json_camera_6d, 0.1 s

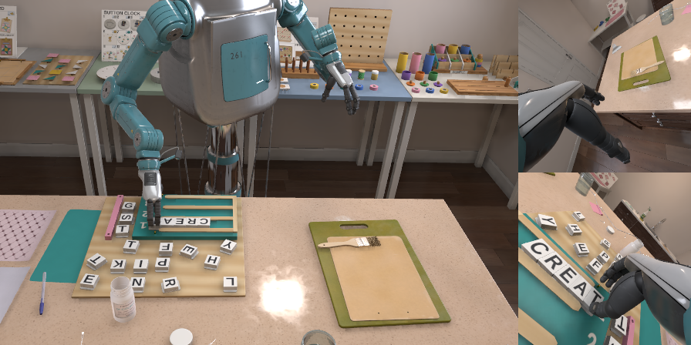R -300 127 1428, -5 84 54, 12 54 -83, 44, tips 15 18 124, 21 76 125, 4 76 125. L 257 -222 1609, -5 84 54, -67 -43 60, 96, tips 15 12 123, 21 -106 124, 4 -106 125. Base. Camera 960, 5 -84 -54
{"right": {"position": [-0.300, 0.127, 1.428], "rotation": [0.991, -0.025, 0.128, 0.122, 0.540, -0.833], "gripper": 0.044, "thumb": [0.015, 0.018, 0.124], "index": [0.021, 0.076, 0.125], "middle": [0.004, 0.076, 0.125]}, "left": {"position": [0.257, -0.222, 1.609], "rotation": [-0.738, 0.334, -0.586, -0.673, -0.428, 0.604], "gripper": 0.096, "thumb": [0.015, 0.012, 0.123], "index": [0.021, -0.106, 0.124], "middle": [0.004, -0.106, 0.125]}, "base": [0.000, 0.000, 0.000]}

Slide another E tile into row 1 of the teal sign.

{"right": {"position": [-0.274, 0.138, 1.407], "rotation": [0.928, -0.162, 0.335, 0.369, 0.515, -0.774], "gripper": 0.045, "thumb": [0.015, 0.017, 0.124], "index": [0.021, 0.076, 0.125], "middle": [0.004, 0.077, 0.125]}, "left": {"position": [0.257, -0.222, 1.609], "rotation": [-0.738, 0.334, -0.586, -0.673, -0.428, 0.604], "gripper": 0.096, "thumb": [0.015, 0.012, 0.123], "index": [0.021, -0.106, 0.124], "middle": [0.004, -0.106, 0.125]}, "base": [0.000, 0.000, 0.000]}
